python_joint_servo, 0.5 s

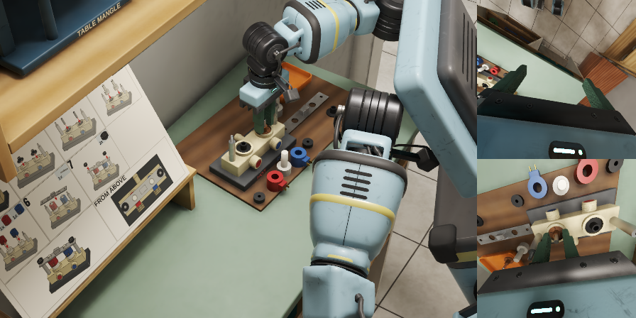R joints 133 42 -96 90 -81 93 -109, 565 -247 88, -1 0 -100, 41 91 0, 24. L joints 150 37 -67 115 131 -113 92, 331 155 301, 0 0 -100, 0 100 0, 110. Torso joints 345. Base. Camera 320 846 1110, 19 -68 -71, -97 -26 -1
right.servo_j([2.330, 0.735, -1.673, 1.565, -1.409, 1.616, -1.896])
right.gripper.move(0.024)
left.servo_j([2.621, 0.651, -1.172, 2.014, 2.289, -1.967, 1.598])
left.gripper.move(0.110)
torso.move(0.345)
base.move(0.000, 0.000, 0.000)

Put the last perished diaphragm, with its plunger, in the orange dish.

right.servo_j([2.321, 0.736, -1.675, 1.570, -1.416, 1.606, -1.894])
right.gripper.move(0.010)
